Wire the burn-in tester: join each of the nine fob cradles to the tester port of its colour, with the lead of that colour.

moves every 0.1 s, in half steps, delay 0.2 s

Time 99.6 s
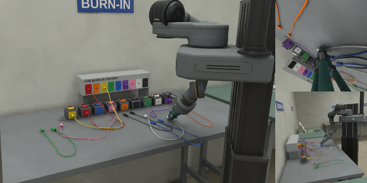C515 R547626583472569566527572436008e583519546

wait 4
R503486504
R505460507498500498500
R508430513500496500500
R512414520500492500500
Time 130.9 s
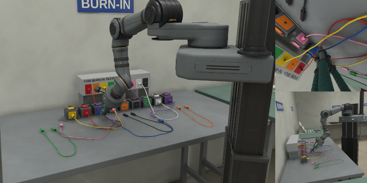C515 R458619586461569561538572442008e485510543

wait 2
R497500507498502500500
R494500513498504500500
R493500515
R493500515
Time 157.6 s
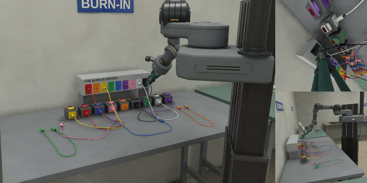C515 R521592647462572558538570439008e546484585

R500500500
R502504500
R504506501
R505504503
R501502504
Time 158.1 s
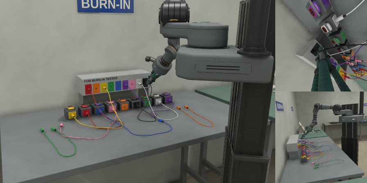C515 R521592647462571559538570440008e546484584

R495500507
R493500509
hold
hold
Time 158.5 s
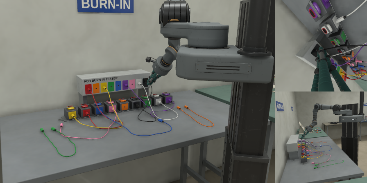C515 R522593648462571559538570440008e547485585

hold
R492500514
R487500520504498499500
R484498527
R483496531506498501500
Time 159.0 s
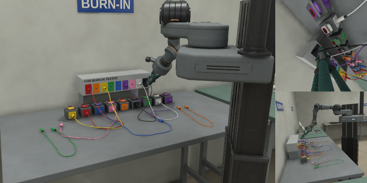C515 R522593648462571559538570440008e546485585

R481496534
R486496527
R491498516504500501500
R497498505502500502500
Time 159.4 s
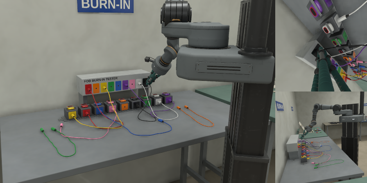C515 R521593649462572558539569440008e545486586

R498500502
hold
hold
hold
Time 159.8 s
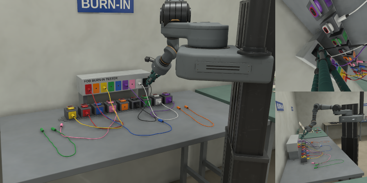C515 R521593649462572558539570440008e546485586

hold
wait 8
R498498500502500502520
R500498500
R500498500500500500500
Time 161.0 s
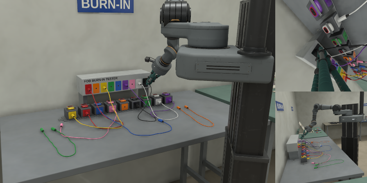C515 R521593649462571559539570440008e546485586

R503496495
R511488480
R522480464
R535474441
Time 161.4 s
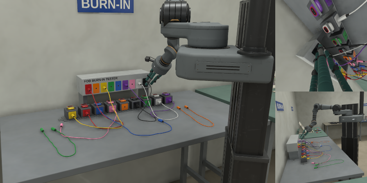C515 R521592649462571559539570440028e546485585

R541472422
R548476411500498500500
R547486405500496502500
R542500403500496502500
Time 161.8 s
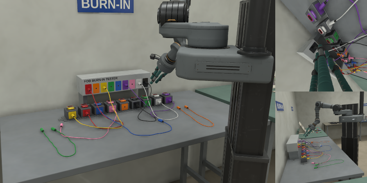C515 R529586635462571559539570440028e552478581

R538512402500496502500
R531524399500496500500
R528532400500496500500e578538460
R524540401498496500500e582552456
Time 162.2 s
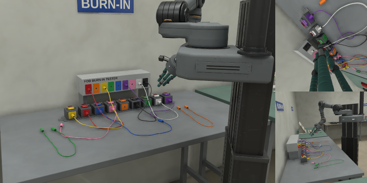C515 R538587614460570559540571442028e566476574

R522544403498494502500
R520544405
R520546405500496500500
R520550405
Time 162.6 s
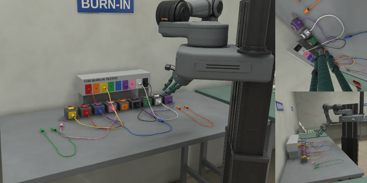C515 R542595593458570558541572444028e584486565

R517554410498496500500e577570391
R512566427498496500500e550572400
R505574448
R502568473
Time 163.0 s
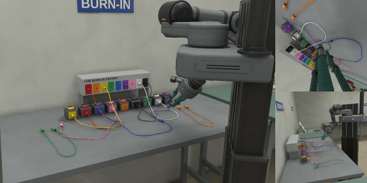C515 R546606573457569558542573445028e603502544

R501552492
R500528500
R500510500
hold
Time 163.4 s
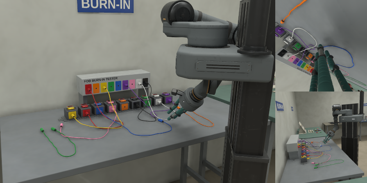C515 R546619568456569557542572445028e607516533

hold
R487502504500496500496
R473508511500492500492
R466514514500492500500
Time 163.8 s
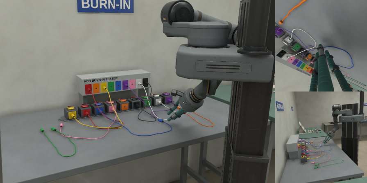C515 R546619568456570557542572445028e606517534

R464516516498494500497
R470516515
R480518514
R487516508
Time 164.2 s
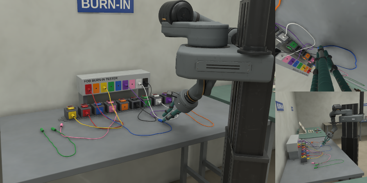C515 R540622571453570554545572447018e600519543

R495512505
R498508502
R500508502502500498483
R500508500
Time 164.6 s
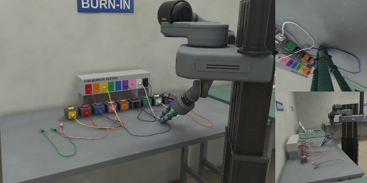C515 R536625574453570554545572447017e595522548

R500510500
hold
hold
hold
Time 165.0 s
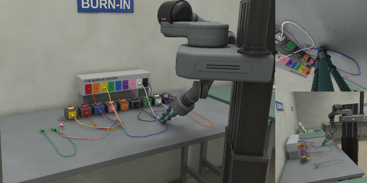C515 R536626573453570554546572447009e595523547

hold
R503506504
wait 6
R500484502
R496458501
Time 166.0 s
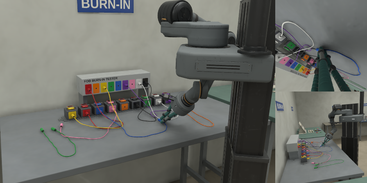C515 R536626573453570554546572448008e595523547

R489428498
R483408497500500502500
R466410506500502502500
R446424519
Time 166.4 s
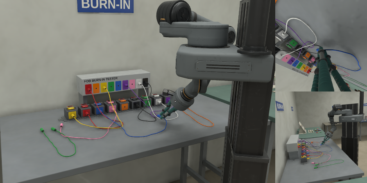C515 R536620573454570554546571447008e595515549

R425444535
R412460543502502502500
R405468547
R405468547
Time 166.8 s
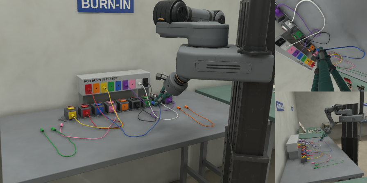C515 R525601577454571554546571446008e581500560

R405468547502502500500
R405468549502504500500
R406472553
R411476560502502502500
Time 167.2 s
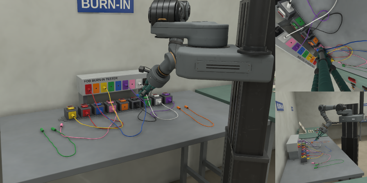C515 R508595586454570555545571446008e545489570

R428486575502502502500
R446498590
R468510599500502500500
R484518596
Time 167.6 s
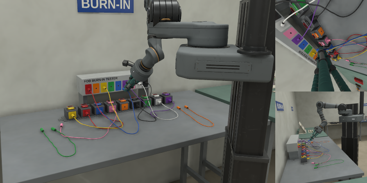C515 R487590600455570556543572446008e519480567

R493516576
R497512553
R500506526
hold
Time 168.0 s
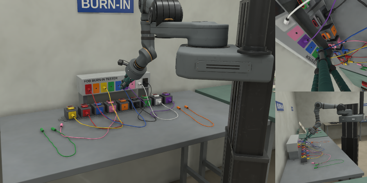C515 R482592620456570556543572445008e515482571

hold
hold
hold
hold
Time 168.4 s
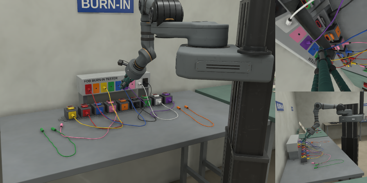C515 R482593623456570557543572445008e515484572

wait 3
R497500509495512497500
R493500515491522495500
R488498514493518495500
R490498512
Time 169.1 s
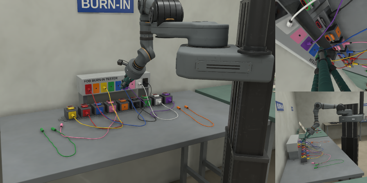C515 R482593624460571557540570441008e514483572

R496500513
R498500513
R498498511502500502500
R495498509
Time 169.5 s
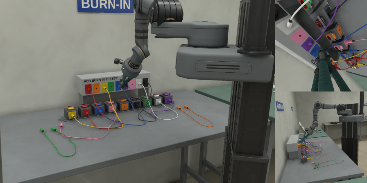C515 R480593626464574558538568437008e509482570

hold
hold
hold
R494500513502498502500
R489498520
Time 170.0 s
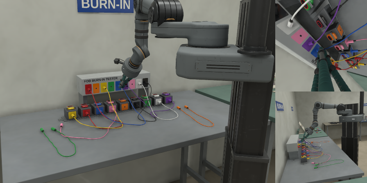C515 R480593627464573558538568437008e509482570

R487496529504498501500
R483494533506498501500
R485494533509500503500
R487494531
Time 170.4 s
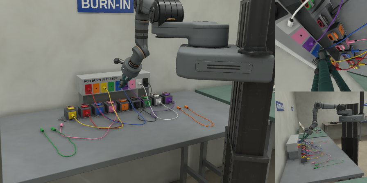C515 R479593628464574557538568437007e509482571

R493498517505500503500
R497500505502500502500
R498502502
hold
